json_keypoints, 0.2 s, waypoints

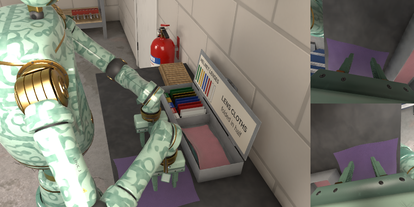R 341 -280 75, 1 0 -100, -100 2 -1, 50. L 345 -81 76, 0 0 -100, 100 -1 0, 50. Base. Camera 153 -893 861, 20 78 -59, 97 -24 0
{"right": {"points": [340.3, -280.4, 195.2, 376.5, -280.9, 75.5, 306.3, -279.3, 74.8]}, "left": {"points": [344.6, -80.8, 196.1, 379.6, -80.9, 76.0, 309.5, -80.4, 76.1]}, "base": [0.0, 0.0, 0.000]}

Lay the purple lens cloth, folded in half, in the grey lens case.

{"right": {"points": [329.8, -287.8, 185.7, 365.7, -288.5, 66.0, 295.4, -287.0, 65.5]}, "left": {"points": [333.6, -87.3, 186.7, 368.1, -87.4, 66.5, 297.9, -86.9, 66.8]}, "base": [0.0, -0.5, 0.000]}
